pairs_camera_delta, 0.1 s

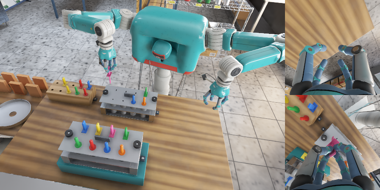R -174 -134 934, -5 71 71, 99 14 -7, 1, tips 0 -7 121, 12 0 123, 0 8 121, -12 0 123. L 340 38 877, -5 71 70, 4 -70 71, 43, tips 0 28 123, 28 0 123, 0 -28 123, -29 0 123. Camera 810, 5 -71 -70

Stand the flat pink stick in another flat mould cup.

R: position x=+63 y=+15 z=-4 rotation rx=-0.1 ry=+0.2 rz=-0.1 grip=-1 thumb thumb_x=+0 thumb_y=+22 thumb_z=-17 index index_x=-37 index_y=+0 index_z=-32 middle middle_x=+0 middle_y=-29 middle_z=-25 ring ring_x=+37 ring_y=+0 ring_z=-33 | L: position x=+0 y=+0 z=+0 grip=+1 thumb thumb_x=+0 thumb_y=+0 thumb_z=+0 index index_x=+0 index_y=+0 index_z=+0 middle middle_x=+0 middle_y=+0 middle_z=+0 ring ring_x=+0 ring_y=+0 ring_z=+0
